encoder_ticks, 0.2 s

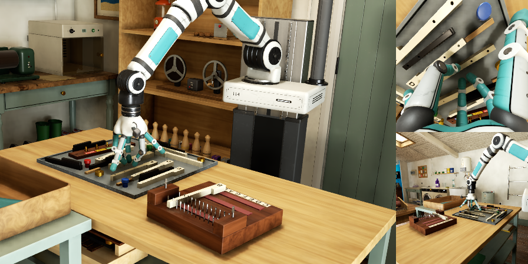R joints 22 47 91 0 42 77, 605 -216 852, 0 0 -100, -15 -99 0, 20, tips 0 -18 147, 111 -36 131, 10 14 146, -11 15 146, -113 -37 129. Torso joints 703. Base. Camera 1815 628 1358, -86 -43 -26, -46 89 5
2295,2588,3081,2048,2522,2924,20,0,-18,147,111,-36,131,10,14,146,-11,15,146,-113,-37,129,703,0,0,2048

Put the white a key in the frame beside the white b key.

2294,2597,3079,2048,2515,2925,20,0,-18,147,114,-37,128,10,14,146,-11,14,146,-113,-37,129,703,0,0,2048
